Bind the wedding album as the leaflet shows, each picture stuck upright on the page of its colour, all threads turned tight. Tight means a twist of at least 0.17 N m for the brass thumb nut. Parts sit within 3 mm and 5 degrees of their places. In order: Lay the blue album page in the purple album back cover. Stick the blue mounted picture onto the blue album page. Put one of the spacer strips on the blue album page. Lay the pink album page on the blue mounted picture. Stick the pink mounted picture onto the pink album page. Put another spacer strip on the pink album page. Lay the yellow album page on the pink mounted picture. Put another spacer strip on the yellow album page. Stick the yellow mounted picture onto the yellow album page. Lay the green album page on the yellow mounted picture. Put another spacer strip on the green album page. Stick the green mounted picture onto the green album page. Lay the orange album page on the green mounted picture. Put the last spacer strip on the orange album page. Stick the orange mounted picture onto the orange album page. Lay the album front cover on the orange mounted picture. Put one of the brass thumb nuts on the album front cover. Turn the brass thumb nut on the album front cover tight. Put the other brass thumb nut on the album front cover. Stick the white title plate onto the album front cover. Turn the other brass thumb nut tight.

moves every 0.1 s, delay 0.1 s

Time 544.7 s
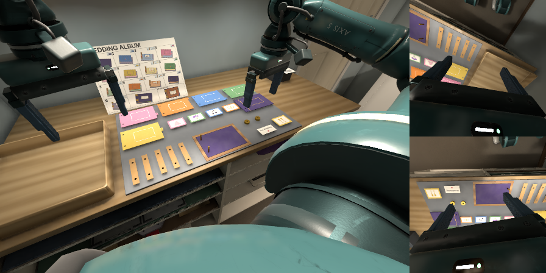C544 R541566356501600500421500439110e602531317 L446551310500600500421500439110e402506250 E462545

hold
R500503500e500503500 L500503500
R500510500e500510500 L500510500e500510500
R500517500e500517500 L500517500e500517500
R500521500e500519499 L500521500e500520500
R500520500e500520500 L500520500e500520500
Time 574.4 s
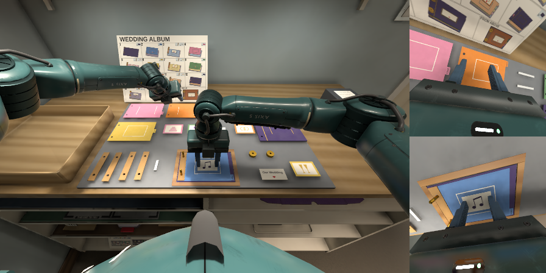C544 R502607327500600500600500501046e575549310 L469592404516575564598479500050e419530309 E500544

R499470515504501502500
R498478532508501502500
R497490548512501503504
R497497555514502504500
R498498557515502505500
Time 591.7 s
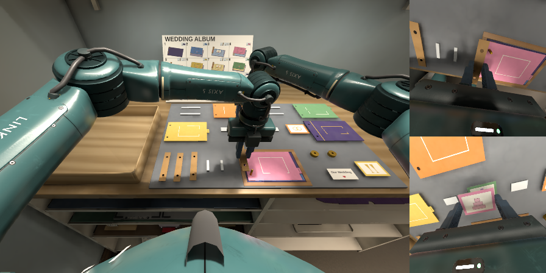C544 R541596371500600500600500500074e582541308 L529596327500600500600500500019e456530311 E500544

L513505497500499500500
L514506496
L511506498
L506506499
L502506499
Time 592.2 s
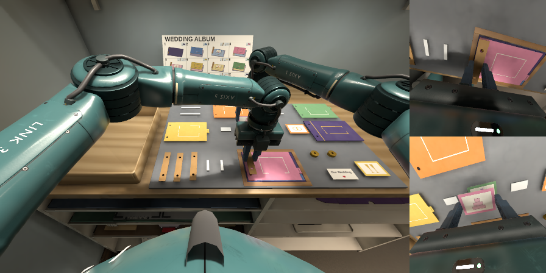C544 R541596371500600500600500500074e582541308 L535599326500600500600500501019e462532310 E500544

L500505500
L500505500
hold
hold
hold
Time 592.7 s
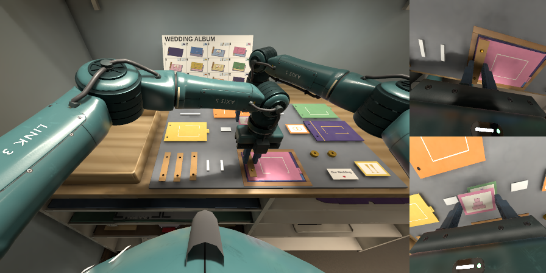C544 R541596371500600500600500500074e582541308 L535601326500600500600500501019e463533310 E500544

L499504500
L499509500
L500510500
L500509500500500500510
L500507500
hold
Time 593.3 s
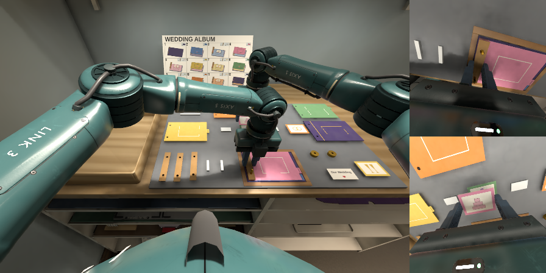C544 R541596371500600500600500500074e582541308 L535605326500600500600500501020e463535310 E500544

hold
hold
hold
L500498500
L500493500
R500500499 L499487501
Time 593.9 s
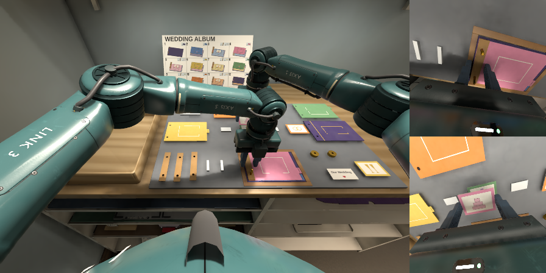C544 R541596371500600500600500500074e582541308 L535604326500600500600500501029e463535310 E500544

R502500493 L495479503501500500500
R505500486 L488475507502500499500
R508500474 L475483514505499498500
R510500463 L462493521507499497521
R512501456e539496479 L456498524507500496500
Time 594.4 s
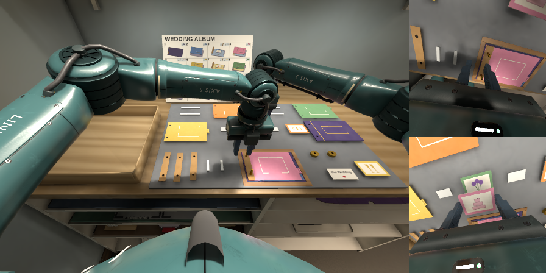C544 R543596362500600500600500500074e589541305 L527595331502600506600497502030e455529311 E500544

R514501451e538495476 L456499524507500496500
R515500450e535498475 L457499523508499497500
R514501451e532500474 L457499523508499497500
R512501457e525501477 L456499524508499497500
R510501465499500499500 L455499524508499497500
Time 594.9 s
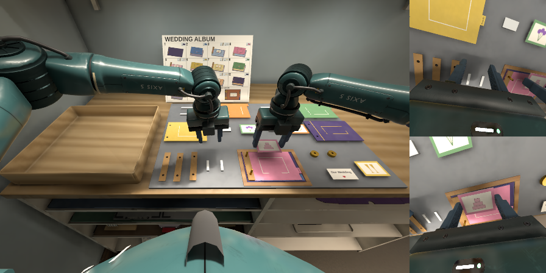C544 R551597336500600501600500500074e609540292 L502594344510597521599490502050e429526311 E500544

R507501476 L456499524508500497500
R504500486 L457499524508500496500e463500486
R502500493 L457499523507499496500
L458498522507499497500
L464500519506499498500
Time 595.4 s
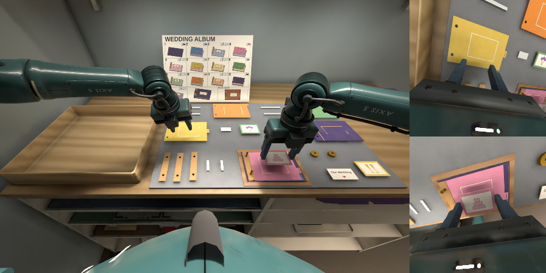C544 R554597326500600500600500500074e616540285 L478593358516592535598482501050e407527303 E500544

L471500516505499498500
L480499511504500498500
L488499506503500499500
hold
hold
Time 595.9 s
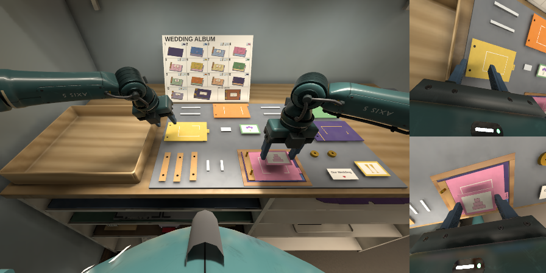C544 R554597326500600500600500500074e616540285 L466593364519588542598479500050e396529297 E500544

L500500500
hold
R500501500
R500506501500499500500
R501512501
R501517501500499500500
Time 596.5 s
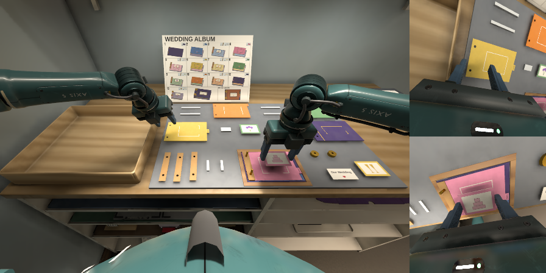C544 R554599326500600500600500501074e616541285 L466593364519589542598479500050e396529297 E500544

R501518501501499500500
R501514501
R501509501
R500505500
R500502500500500500510
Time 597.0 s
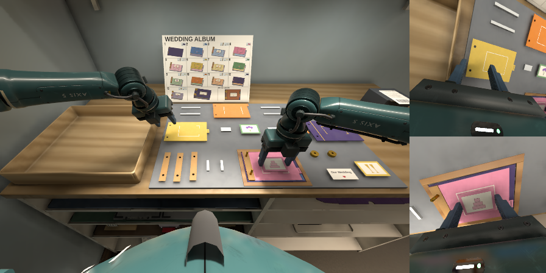C544 R554606327500600500600500502074e616544285 L466593364519589542598479500050e396529297 E500544

R500501500500500500508
hold
hold
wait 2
R500497500
R500494500500500500464
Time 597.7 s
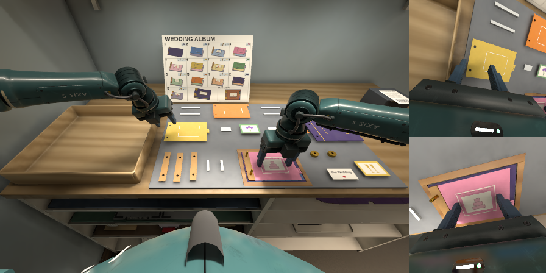C544 R554606327500600500600500502082e616544285 L466593364519589542598479500050e396529297 E500544

R500495500
R500497500
R500499500
R500501500
R500502500
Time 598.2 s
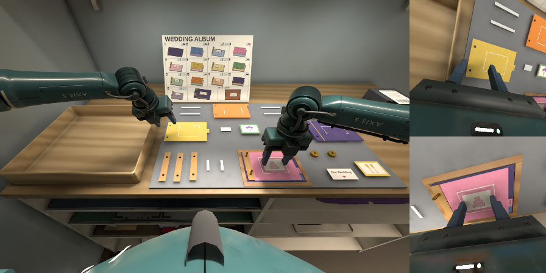C544 R554605327500600500600500502050e616543285 L466593364519589542598479500050e396529297 E500544

R500503500
R500505500
R500506500
R500505500
R500505500
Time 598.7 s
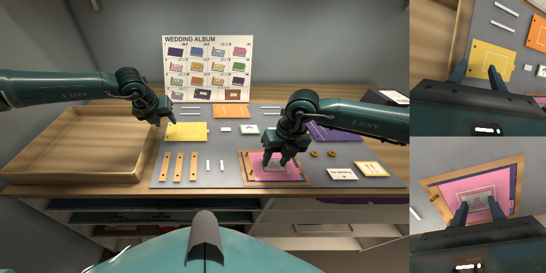C544 R554606327500600500600500502046e616544285 L466592364519589543598479500050e396529297 E500544

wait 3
R500499500
R499492501
R495480503501500501500
R488473506502500501500
R475479514505501502500 L500500500
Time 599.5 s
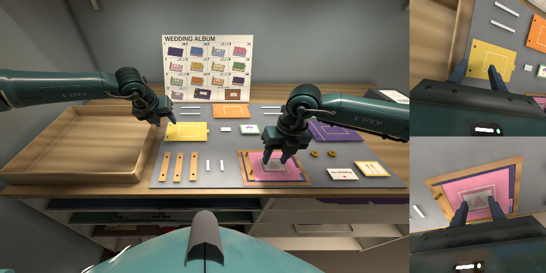C544 R553602327500600501600500502046e616543285 L466593364519589542598479500050e396529297 E500544

R464489522508501504504
R458496525509501505500
R456498526509502505500e473500523
R455499526509502505500e472498522
R456499526510501505500e470501520
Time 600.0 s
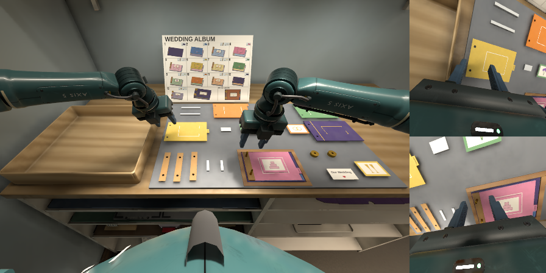C544 R534596339493599514600507500050e604542296 L466593364519589542598479500050e396530297 E500544

R456498526510501504500
R456498526510502505500
R456499525509502505500
R459498524509501505500
R465498521508501504500
